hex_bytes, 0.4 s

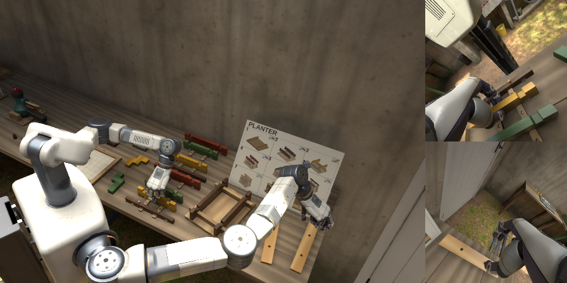R 382 999 757, 0 100 1, 88 0 -48, 54, tips 15 12 124, 24 81 125, 6 81 125, -10 40 66, -22 39 59. L -207 1102 958, 0 100 0, 48 0 88, 15, tips 15 -31 124, 23 -60 126, 7 -62 126, -10 -40 66, -21 -39 59. Base. Camera 1994, 2 64 77, 100 -2 0

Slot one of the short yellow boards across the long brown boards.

80080080080080080070080080080080080080080080080080080080080080080080280283F800800800FFF8017DE7F88078287F980084A801800800800800800800800800800
